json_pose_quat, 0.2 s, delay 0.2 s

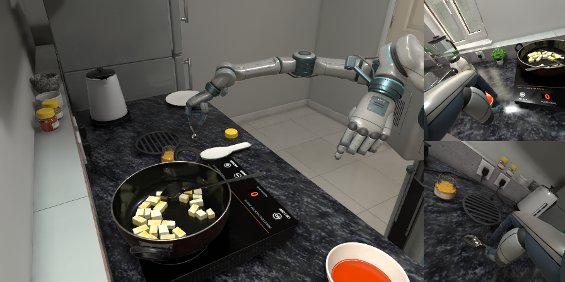R 778 -186 54, 9 9 -99, 99 3 10, 6, tips 15 30 122, 15 65 122, 7 36 86, -9 32 78, -19 32 70. L 440 337 239, 27 -15 -95, -47 -88 0, 5, tips 15 -30 122, 15 -65 123, 7 -36 87, -9 -31 78, -19 -32 70. Camera 720 883 592, 0 -86 -50, -100 2 -3
{"right": {"position": [0.778, -0.186, 0.054], "rotation": [0.003, 0.695, 0.716, 0.065], "gripper": 0.006, "thumb": [0.015, 0.030, 0.122], "index": [0.015, 0.065, 0.122], "middle": [0.007, 0.036, 0.086], "ring": [-0.009, 0.032, 0.078], "little": [-0.019, 0.032, 0.070]}, "left": {"position": [0.440, 0.337, 0.239], "rotation": [0.038, 0.958, -0.240, 0.152], "gripper": 0.005, "thumb": [0.015, -0.030, 0.122], "index": [0.015, -0.065, 0.123], "middle": [0.007, -0.036, 0.087], "ring": [-0.009, -0.031, 0.078], "little": [-0.019, -0.032, 0.070]}}

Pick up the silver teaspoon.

{"right": {"position": [0.786, -0.186, 0.050], "rotation": [0.004, 0.694, 0.716, 0.071], "gripper": 0.005, "index": [0.015, 0.065, 0.123], "little": [-0.018, 0.032, 0.070]}, "left": {"position": [0.440, 0.336, 0.239], "rotation": [0.038, 0.958, -0.241, 0.152], "little": [-0.018, -0.032, 0.071]}}
